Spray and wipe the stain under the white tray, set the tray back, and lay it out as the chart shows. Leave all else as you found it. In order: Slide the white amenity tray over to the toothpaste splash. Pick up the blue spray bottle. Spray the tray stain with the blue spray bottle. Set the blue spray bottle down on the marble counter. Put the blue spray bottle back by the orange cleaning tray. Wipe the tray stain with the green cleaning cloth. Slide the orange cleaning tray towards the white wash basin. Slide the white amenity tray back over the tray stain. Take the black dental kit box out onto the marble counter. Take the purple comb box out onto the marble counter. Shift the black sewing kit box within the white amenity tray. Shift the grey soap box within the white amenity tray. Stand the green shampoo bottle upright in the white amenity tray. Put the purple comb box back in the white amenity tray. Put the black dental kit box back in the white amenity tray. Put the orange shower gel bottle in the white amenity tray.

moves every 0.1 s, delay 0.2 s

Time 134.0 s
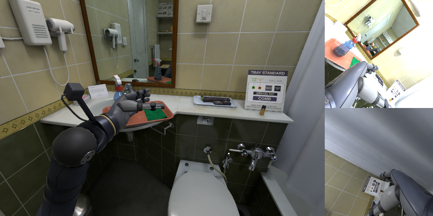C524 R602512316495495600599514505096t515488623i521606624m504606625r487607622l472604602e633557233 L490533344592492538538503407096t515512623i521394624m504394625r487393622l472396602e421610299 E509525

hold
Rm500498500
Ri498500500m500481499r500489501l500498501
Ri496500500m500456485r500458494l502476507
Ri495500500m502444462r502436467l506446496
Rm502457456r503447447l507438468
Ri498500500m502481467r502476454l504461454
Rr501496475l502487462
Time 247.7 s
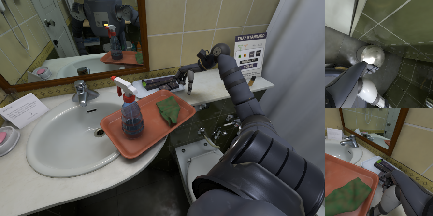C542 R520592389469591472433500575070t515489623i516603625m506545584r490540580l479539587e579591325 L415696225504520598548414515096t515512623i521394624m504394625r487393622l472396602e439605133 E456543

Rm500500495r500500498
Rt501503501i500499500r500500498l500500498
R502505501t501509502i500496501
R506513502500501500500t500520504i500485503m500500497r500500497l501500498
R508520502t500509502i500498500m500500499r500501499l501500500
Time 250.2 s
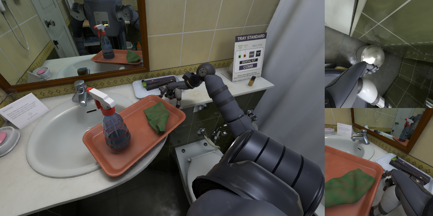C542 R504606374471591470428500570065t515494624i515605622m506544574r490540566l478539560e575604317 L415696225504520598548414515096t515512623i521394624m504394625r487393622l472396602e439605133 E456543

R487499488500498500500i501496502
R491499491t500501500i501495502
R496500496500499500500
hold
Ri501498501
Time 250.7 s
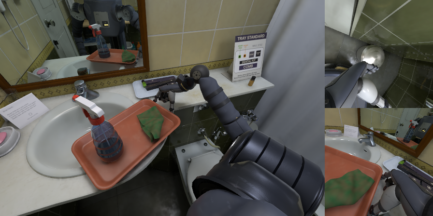C542 R498606369472591469426500567062t516495625i515600625m506544574r490540566l478539560e574604317 L415696225504520598548414515096t515512623i521394624m504394625r487393622l472396602e439605133 E456543

Rt500501500i501498501
R504498504t499502500i500498500
R510495511t500514502i500486502m500500498r500501499l501500499
R511485512501502498500t500526501i500475501m500500497r500500497l501500497
R508472508503504496500t502541497i502460497m500500497
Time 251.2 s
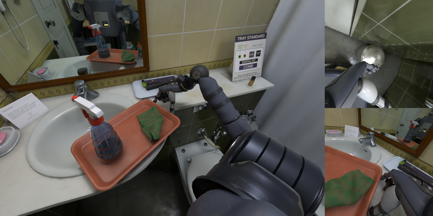C542 R499605370472591469425500567059t515496624i515597626m506544574r490540566l478539560e574603318 L415696225504520598548414515096t515512623i521394624m504394625r487393622l472396602e439605133 E456543

R498464508505506492500t500496499i500504498m500500502r500500501l500500501
R485462511507509489500t499487499i499514498
R473472518509512487500t499496500i499505500m500500502r500500502l500500502e486463536
R464486523510513486500t500501499i500498499m500500501r500500501e470472535
R458495526510514485500t500496499i500504499e450487532
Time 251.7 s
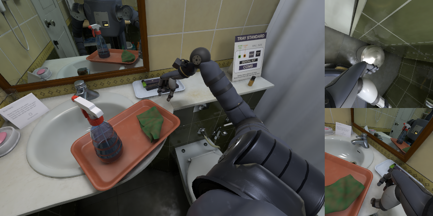C542 R498590377482596479434504575039t515510625i515584626m506544574r490540566l479539559e573588332 L415696225504520598548414515096t515512623i521394624m504394625r487393622l472396602e439605133 E456543

R452498528511514484500e433492529
R448498529512515484500i500508500
R447498530512515484500
R450503529511513485500
R454512528508509488500t500499500
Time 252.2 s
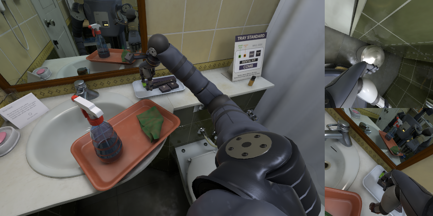C542 R475587393509600499458504591043t515507624i515587625m506544574r490540566l479539559e540580346 L415696225504520598548414515096t515512623i521394624m504394625r487393622l472396602e439605133 E456543

R462518525506506493500
R475518518
R486514510501500499500
R493509505
R495505502
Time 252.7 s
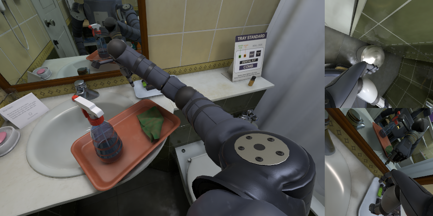C542 R457593406525597507471500596044t515506624i515587625m506544574r490540566l479539559e519576347 L416696225504520598548414515096t515512623i521394624m504394625r487393622l472396602e439605133 E456543

R498503500
hold
hold
hold
R498511500
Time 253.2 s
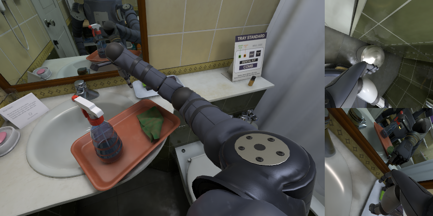C542 R455595407525597507470500596044t515506624i515587625m506544574r490540566l479539559e518577346 L415696225504520598548414515096t515512623i521394624m504394625r487393622l472396602e439605133 E456543

R497522501501501500500
R498526501
R500523501
R504516501
R510510503
